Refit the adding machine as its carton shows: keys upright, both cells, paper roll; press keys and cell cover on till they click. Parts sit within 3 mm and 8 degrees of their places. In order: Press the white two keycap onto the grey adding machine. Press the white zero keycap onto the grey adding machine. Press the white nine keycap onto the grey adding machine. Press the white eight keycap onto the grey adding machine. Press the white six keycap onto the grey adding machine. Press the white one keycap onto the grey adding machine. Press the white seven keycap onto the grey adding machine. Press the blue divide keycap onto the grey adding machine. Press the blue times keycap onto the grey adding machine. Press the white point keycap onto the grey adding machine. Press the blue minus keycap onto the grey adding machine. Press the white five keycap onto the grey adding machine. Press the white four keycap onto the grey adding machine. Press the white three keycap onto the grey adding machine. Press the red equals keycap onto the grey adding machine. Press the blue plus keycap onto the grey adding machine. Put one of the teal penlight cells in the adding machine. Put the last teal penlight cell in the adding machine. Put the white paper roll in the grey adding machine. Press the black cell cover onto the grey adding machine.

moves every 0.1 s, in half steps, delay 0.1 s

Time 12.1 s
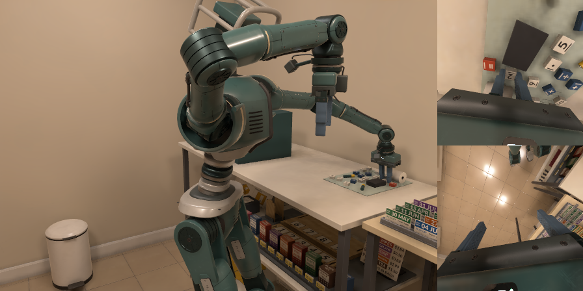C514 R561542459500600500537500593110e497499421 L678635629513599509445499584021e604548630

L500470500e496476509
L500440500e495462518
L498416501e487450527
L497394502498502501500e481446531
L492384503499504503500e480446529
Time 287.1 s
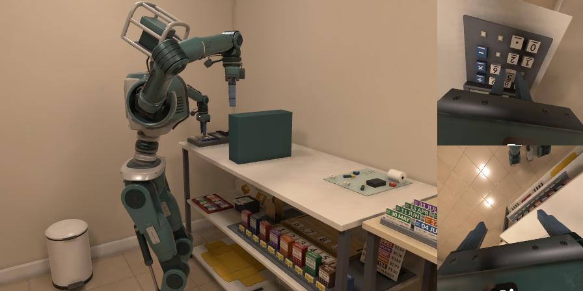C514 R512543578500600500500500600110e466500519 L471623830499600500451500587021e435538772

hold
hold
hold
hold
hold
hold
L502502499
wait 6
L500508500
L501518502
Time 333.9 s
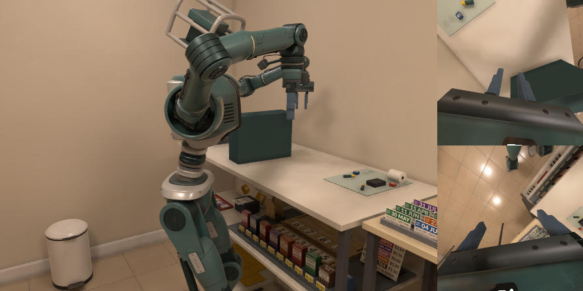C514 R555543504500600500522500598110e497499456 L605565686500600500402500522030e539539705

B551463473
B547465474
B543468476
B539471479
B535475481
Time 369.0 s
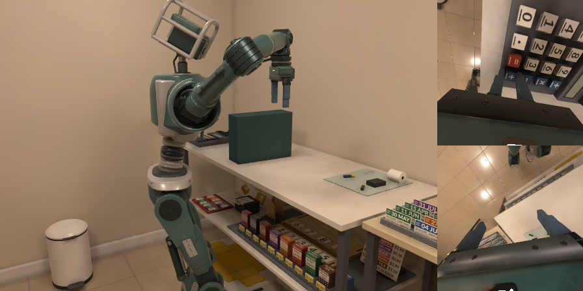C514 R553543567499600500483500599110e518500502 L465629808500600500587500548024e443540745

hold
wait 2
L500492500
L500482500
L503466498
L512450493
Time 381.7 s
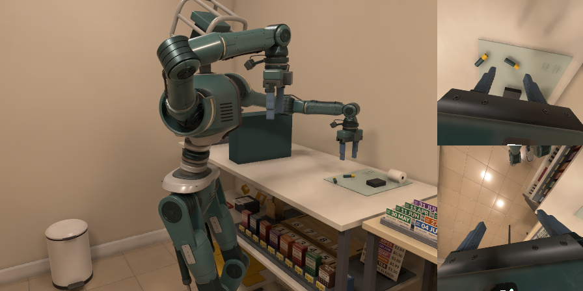C514 R541543512500600500535500594110e477500474 L643617647500600500593500537060e578559685

L506536501500542500500
L501516502500518500500
L500504500
hold
L500500500
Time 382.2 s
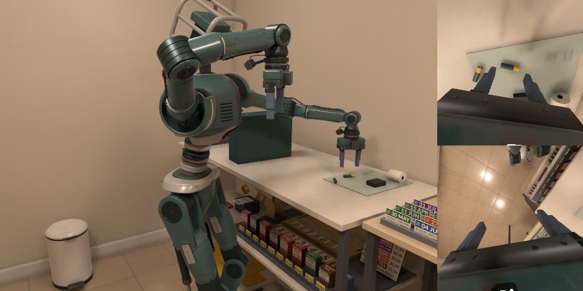C514 R541543512500600500535500594110e477500474 L645624647500600500599500512060e579562682

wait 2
L500518500
L501536497499500498500
L501542494e500510493
L502536496
L502526499
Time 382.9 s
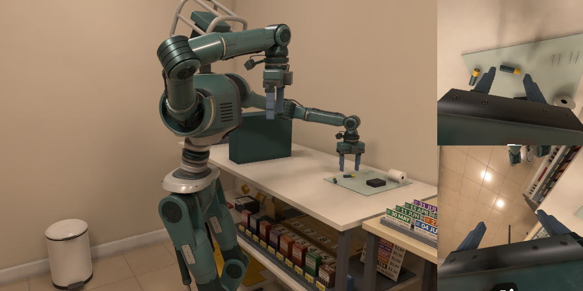C514 R541543513500600500535500594110e477500474 L645630647500600500599500512060e579564681

L499520498
L500510500
L500504500
L500502500
L500500500500500500480
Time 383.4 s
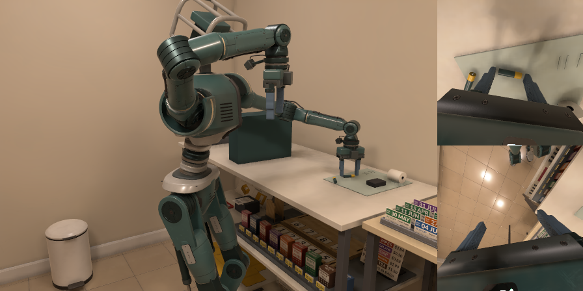C514 R541543512500600500535500594110e477500474 L645635647500600500599500512060e579565680

hold
hold
L500500500
hold
hold
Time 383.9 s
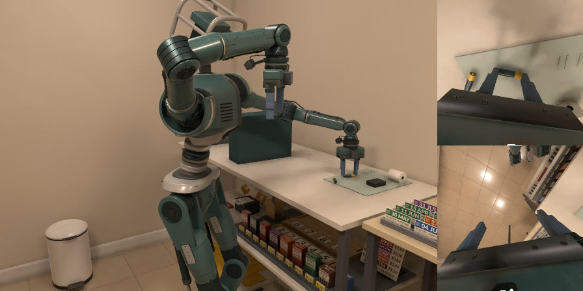C514 R541543512500600500535500594110e477500474 L645634647500600500599500512048e579565680

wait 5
L502488499
L500470500
L496442505
L489418512500498500500
L475404525500484500500
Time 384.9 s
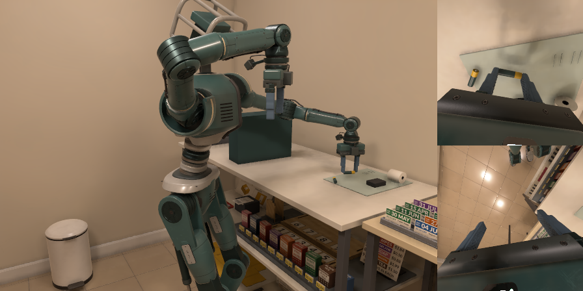C514 R541543512500600500535500594110e477500474 L645628647501600500599499512048e579563682

L462398538500470500500
L453404549499464503500
L447408555499462503500
L443414560501462502500e454458562
L441416563501462502500e447456562
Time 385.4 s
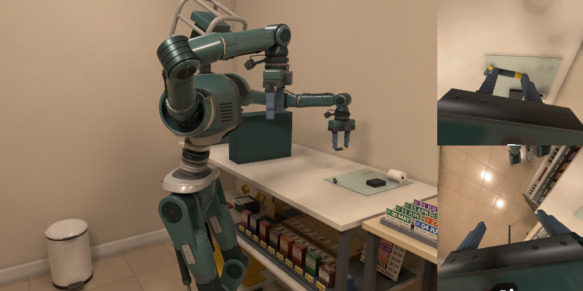C514 R541543513500600500535500594110e477500474 L635603657501600500593499536048e571554697

L437420565498462501500
L436424567498462501500
L435426569499462503500
L433428570499462503500
L433430570501460502500
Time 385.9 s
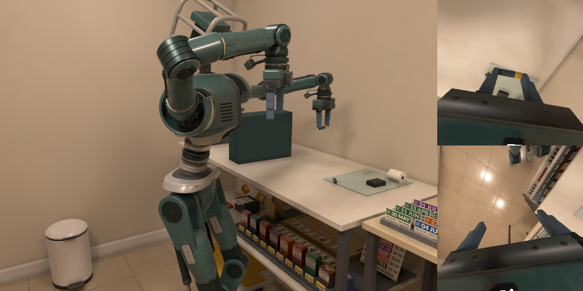C514 R541543513500600500535500594110e477500474 L618581674501600500576499565048e555543712

L434432568501460502500
L446446557498462501500
L460462542498466501500
L479480523501478502500
hold
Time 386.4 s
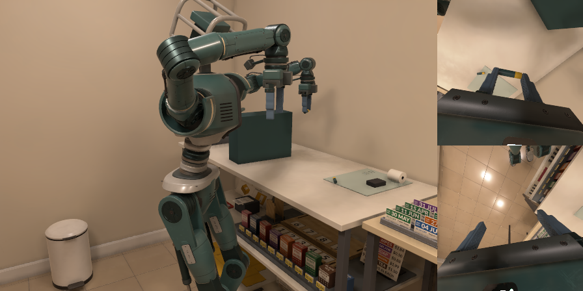C514 R541542513500600500535500594110e477500474 L602565691500600500547500588048e538535721

hold
hold
hold
B496502500
B489505500
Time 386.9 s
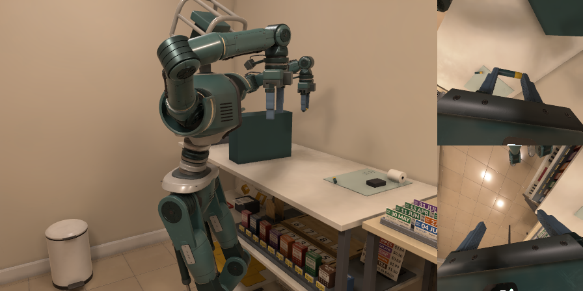C514 R541543513500600500535500594110e477500474 L602565691500600500545500589048e538535721

B480510500
B472514500
B464517501
B457520501
B452523501
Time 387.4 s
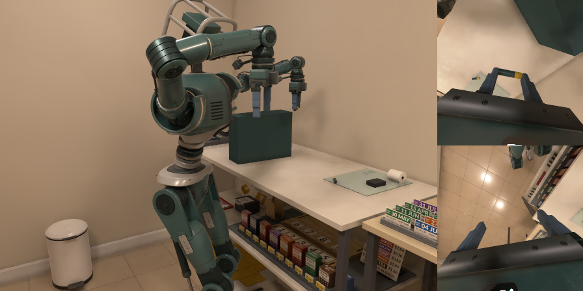C514 R531543524499600500535500594110e469500483 L592565702500600500545500589048e529535730

B447526500
B443528500
B439529500
B437530501
B436531501
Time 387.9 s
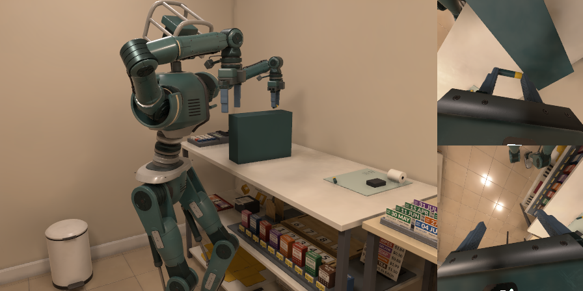C514 R508543548500600500535500594110e447500506 L568565727500600500545500589048e507535753

B436531501
B437530501
B439529501
B442528500
B447525500
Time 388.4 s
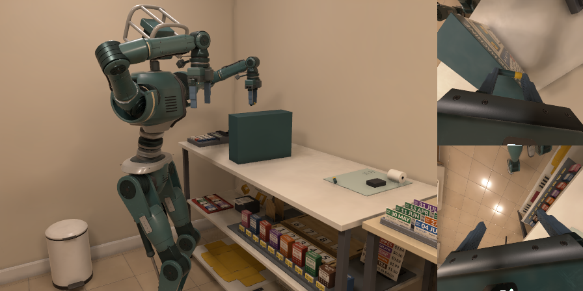C514 R482542575500600500535500594110e421500533 L542565754500600500545500589048e481535781

B452523501
B458520501
B465517500
B472513500
B480510500
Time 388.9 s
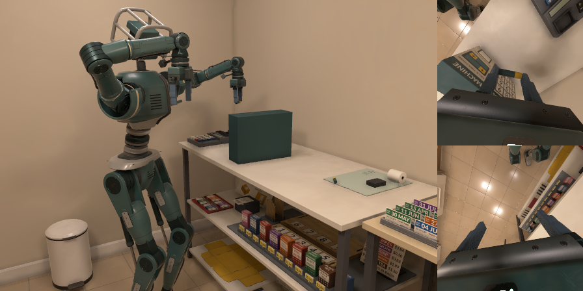C514 R464542594500600500535500594110e402500553 L524565773500600500545500589048e461535800

B488506500
hold
hold
hold
hold
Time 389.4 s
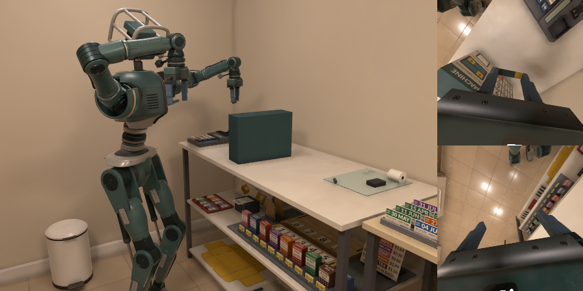C514 R461543597500600500535500594110e398500557 L521565776500600500545500589048e457535805

hold
hold
hold
L493512526500486500500
L485526555500474500500
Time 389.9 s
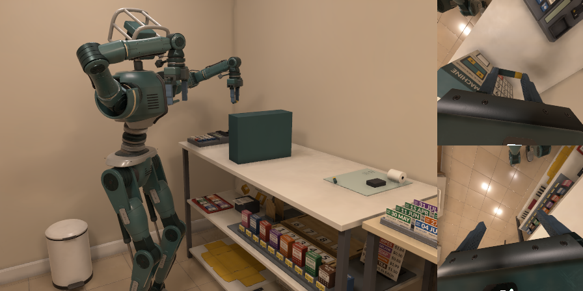C514 R461543597500600500535500594110e398500557 L521566778500600500542500591048e455535805

L476540586500468500500
L472550602500468500500
L469554612500466500500
L468556615500466500500
L469558616502468499500e459492502
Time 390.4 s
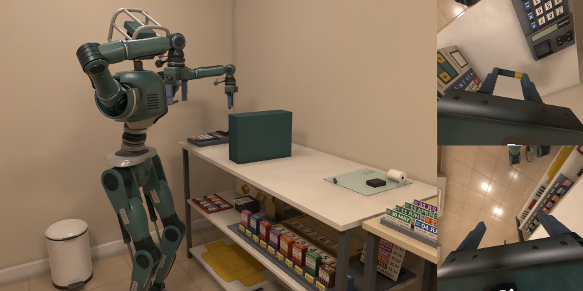C514 R461543597500600500535500594110e398500557 L514577801500600500515500599048e441529808

L470560614502468499500e475500502
L470562611500468500500
L470562611500468500500
L471564608502468499500
L472570605502468499500
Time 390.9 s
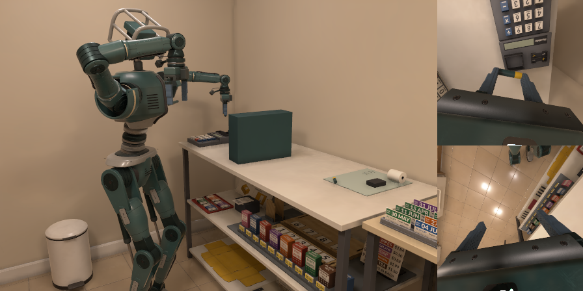C514 R461543597500600500535500594110e398500557 L506594831500600500486500599048e435529808

L473576600502468499500
L477578590500468500500
L486572563500466500500
L494560535502468499500
L499540513503480501500
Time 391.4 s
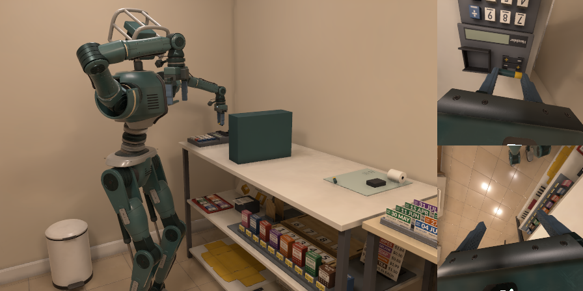C514 R461542597500600500535500594110e398500557 L499614854500600501454500589048e445535808

L501520502500492500500
L502510499
hold
L501500497500500500500
hold
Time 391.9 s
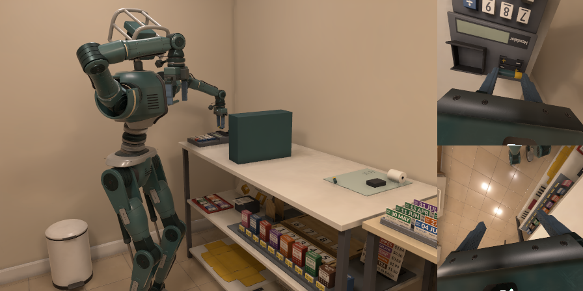C514 R461543597500600500535500594110e398500558 L499617855500600501451500587048e447536808

hold
hold
hold
L503512501
L506524501501498502500
L506526501
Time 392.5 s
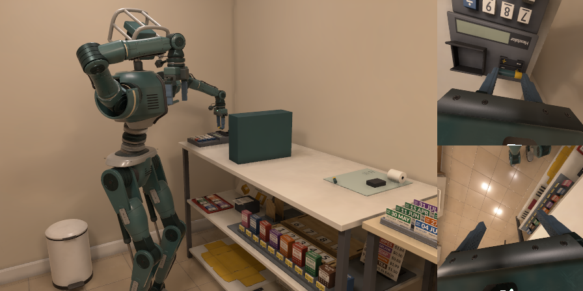C514 R461543597500600500535500594110e398500558 L500619855500600501451500587048e447536808

L503522501
L499514503
L500508500
L500506500
L500508500
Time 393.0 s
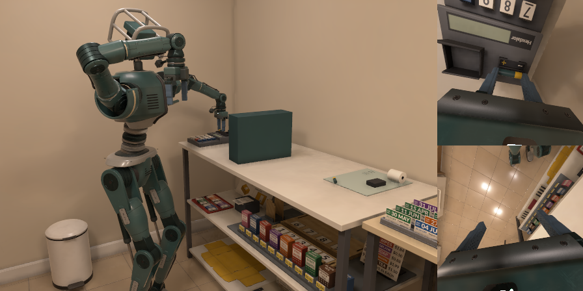C514 R461543597500600500535500594110e398500558 L500623855500600501450499587048e451538807

hold
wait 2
L500510500
L500514500
L500518500
L500520500
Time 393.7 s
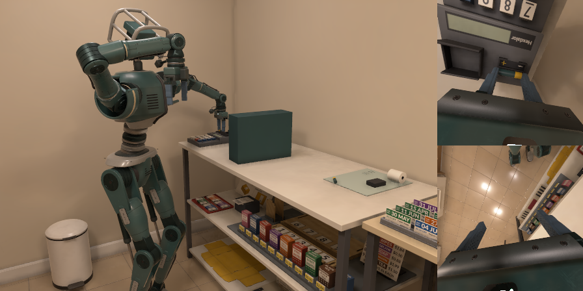C514 R461543597500600500535500594110e398500558 L500624855500600502450499587048e451538807

L500520500
hold
hold
L500512500
L500502500
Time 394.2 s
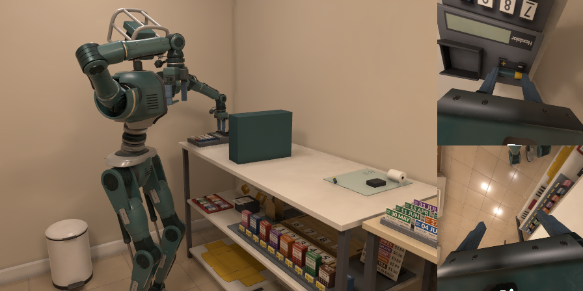C514 R461543596500600501535500594110e398500557 L500624855500600502450498587048e452539807

L500500500
L500500500497500499510
L500500500499500498505
hold
hold
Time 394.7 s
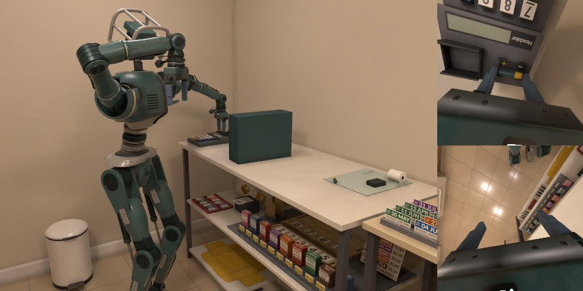C514 R461543597500600500535500594110e398500558 L500624855500600501450499587053e451539807

hold
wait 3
L500492500
L500482500
L501468494
L505452485498506501500
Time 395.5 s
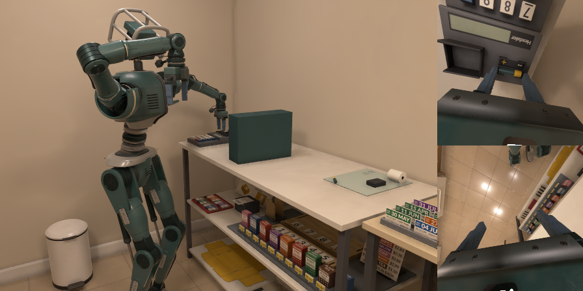C514 R461542597500600500535500594110e398500558 L500621855500600501450499587053e450538807

L512432466498528501500
L521420444500550500507
L529416423500562500500e454482503
L535418409500566500500
L539424400500566500500
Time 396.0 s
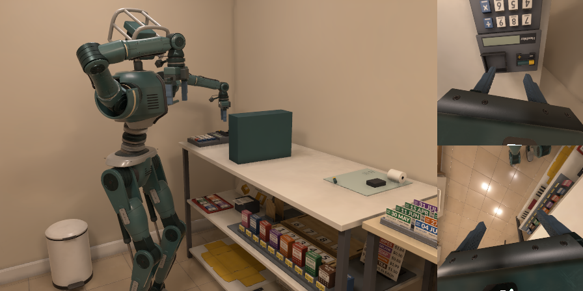C514 R461542597500600500535500594110e398500558 L506600839500600501491499600060e439532808

L538432396500564500500
L539436393498564501500
L540438390498564501500
L541442389498564501500
L541444389498564501500
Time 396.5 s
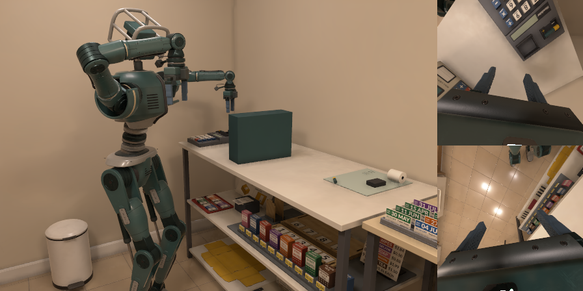C514 R461543597500600500535500594110e398500558 L516584813500600501543499590060e440531808

L541446389498564501500
L541446389500564500500
L541448389500564500500
L540452395500564500500
L534462415498564501500
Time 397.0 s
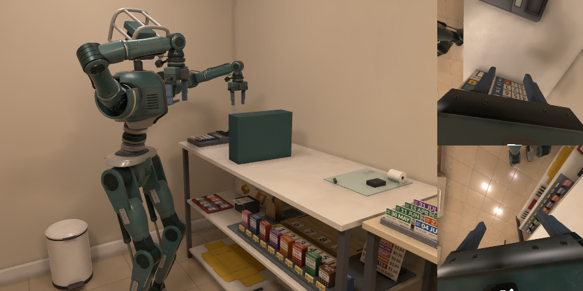C514 R461543597500600500535500594110e398500558 L527569783500600501587500550060e456536805

L523474438498560501500
L511486469499538498500
L504496491
hold
hold
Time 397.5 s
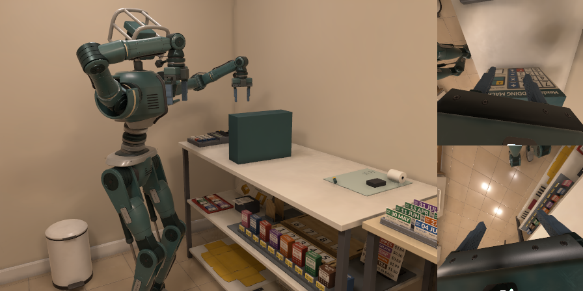C514 R461542597500600500535500594110e398500557 L531565773500600500598500517060e468539800

B501500500
B505498500
B512494500
B520490500
B529486500
B537483499
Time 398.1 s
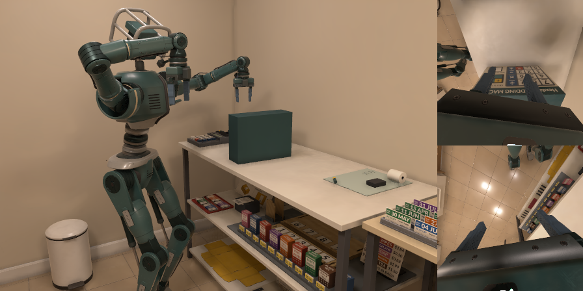C514 R464542594500600500535500594110e401500554 L534565769500600500598500518060e471539797

B544480499
B550477499
B555475500
B559473500
B562471499
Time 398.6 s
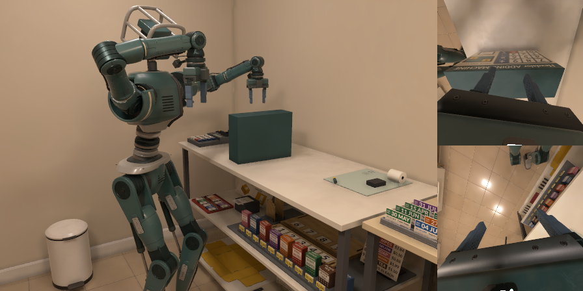C514 R483542574500600500535500594110e420500535 L553565750500600500598500518060e490539778

B564470499
B564470499
B563471499
B561472499
B559473499
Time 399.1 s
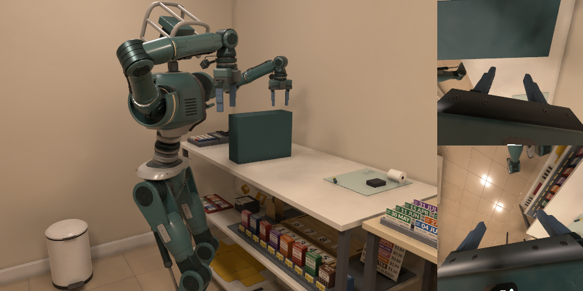C514 R509543547500600500535500594110e445500509 L580565723500600500599500517060e517539751

B554474500
B549477500
B543480500
B536484499
B528487499
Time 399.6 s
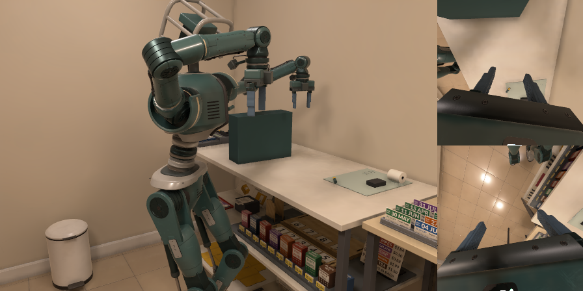C514 R532543524499600500535500594110e470500484 L603565699500600500599500517060e542539726

B520491500
B511494500
hold
hold
hold
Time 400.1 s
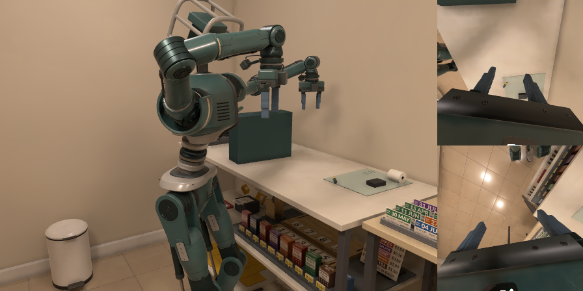C514 R538543518499600500535500594110e474500479 L609565693500600500599500517060e546539721

hold
hold
hold
hold
L507516477500526500500
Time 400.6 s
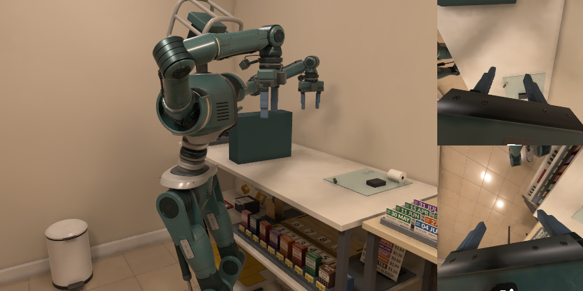C514 R537543518500600500535500594110e474500479 L609565693500600500599500517060e546539721

L517534452500552500500
L524552428500564500500
L527560415500566500500
L528566409500564500500
L531568410500564500500
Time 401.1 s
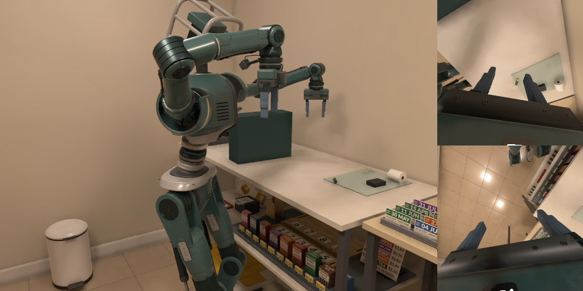C514 R538543518500600500535500594110e474500479 L613574679500600500597500475060e553542717

L529568411500564500500
L527568412499564498500
L528572414499564498500
L528574414500564500500
L528576416500564500500e540528444
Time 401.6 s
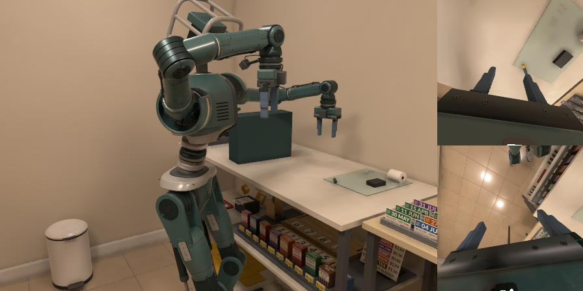C514 R537542518500600500535500594110e474500479 L621593656500600500566500425060e566552705

L525578420499564498500
L524584428499564498500
L520588438499564498500
L513578461499564498500
L505560482499558498500
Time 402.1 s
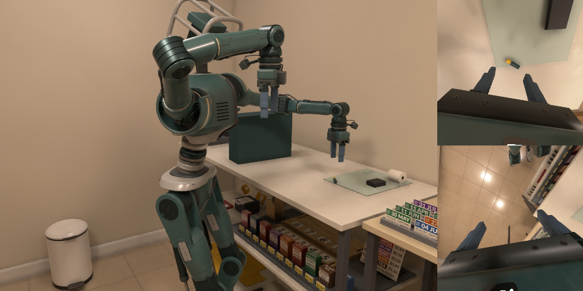C514 R538543518500600500535500594110e474500479 L628615636499600500512500401060e576560689

L502536496499538498500
L502516499501516497500
L500504500502504499500
L500500500
hold
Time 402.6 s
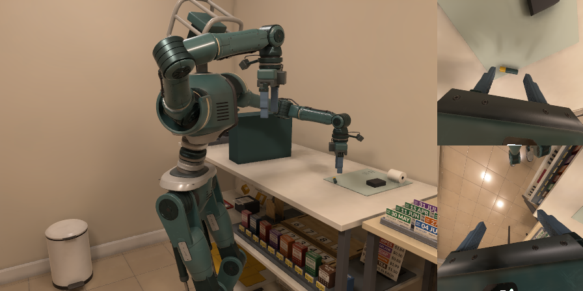C514 R538543518500600500535500594110e474500479 L628624633500600501482501402060e576563686

hold
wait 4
L498500501
hold
hold
hold
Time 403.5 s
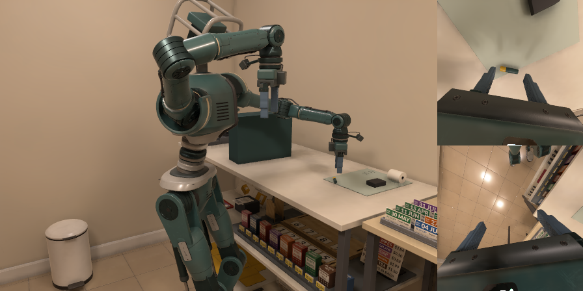C514 R538543518500600500535500594110e474500479 L628624633500600500483500402060e576563686

L490500504
L482500505498498501500
L483500503
L490500504500498500500
hold
hold
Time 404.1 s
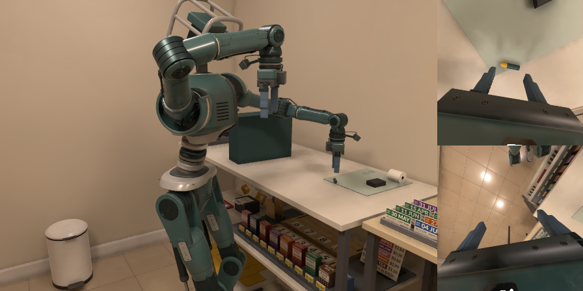C514 R537542518500600500535500594110e474500479 L625624634500600500484500401060e575563689

hold
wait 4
L500518500
L501536497
L501542497
L502536499
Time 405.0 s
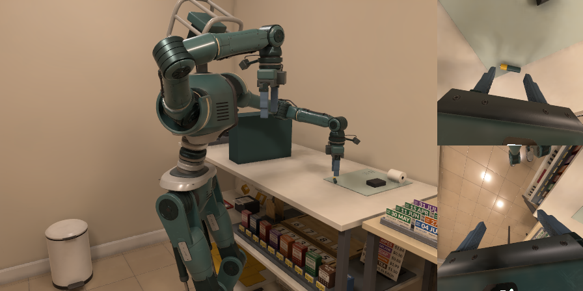C514 R538543518500600500535500594110e474500479 L625629634500600500484500401060e574565688

L501528502
L500520500
L499512498
hold
hold
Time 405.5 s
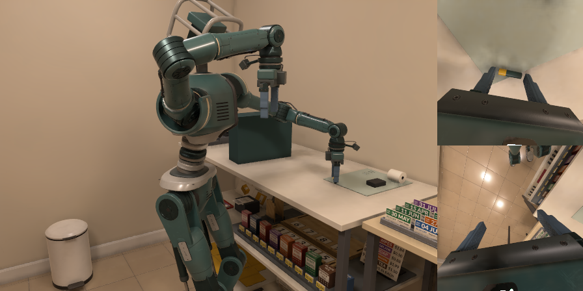C514 R538543518500600500535500594110e474500479 L625635634500600500484500401060e574567687

L500500500500498500479
hold
hold
hold
hold
hold
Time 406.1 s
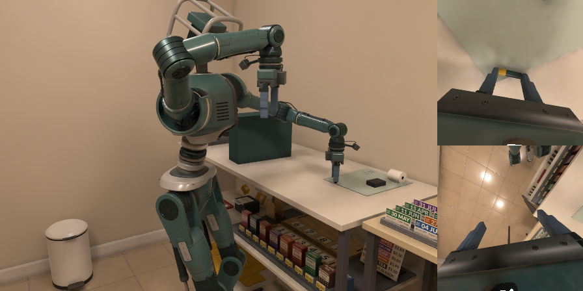C514 R537543518500600500535500594110e474500479 L625634634500600500485500401048e574567687

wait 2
L501488502
L499470503
L497442507
L495418515500496500500
L489402535500474500500
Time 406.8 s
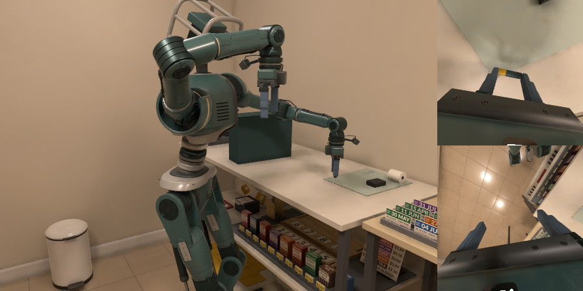C514 R538543518500600500535500594110e474500479 L625626635500600500485500401048e574565689

L482398554498448501500
L476402567498434501500e470452561
L474406575501430502500
L471414582501428502500
L469418586499428503500
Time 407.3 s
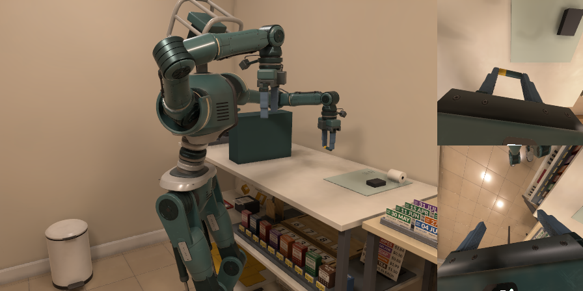C514 R538543518500600500535500594110e474500479 L619600651501600500535500406048e568554702

L468422588499428503500
L469424590501428502500
L468426591501428502500
L466428592500428500500
L465430595500428500500
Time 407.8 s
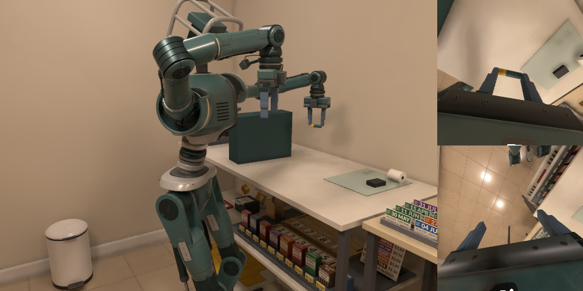C514 R538543518500600500535500594110e474500479 L611579675500600500586500449048e554544717

L469434593499430503500
L475446577499430503500
L480464555501438502500
L489482528500462500500
L496494509500486500500
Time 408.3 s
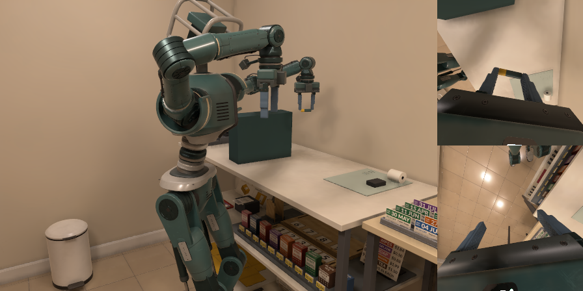C514 R537543518500600500535500594110e474500479 L604565695500600499600500508048e540537724

hold
hold
L502500499
hold
B498501501
B492504502
